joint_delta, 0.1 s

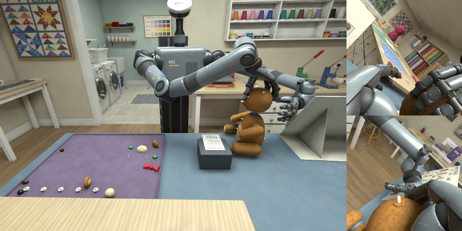R joints 69 0 -27 68 -120 87 152, 491 221 239, 1 1 -100, 6 100 2, 96, tips 16 -13 121, 29 101 124, 6 104 125, -17 95 122. L joints 12 73 -12 88 164 -68 -1, 512 276 207, -34 -94 0, -94 34 0, 96, tips 17 31 112, 31 -123 113, 6 -124 114, -20 -124 110. Torso joints 623. Base. Camera 1067 -293 469, -88 22 -42, 24 97 -2

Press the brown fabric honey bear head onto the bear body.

R500501500502500500500488t501544502i497460499m500473500r499496500 Lt500499500i500501500m500500499r500500500 B500500500
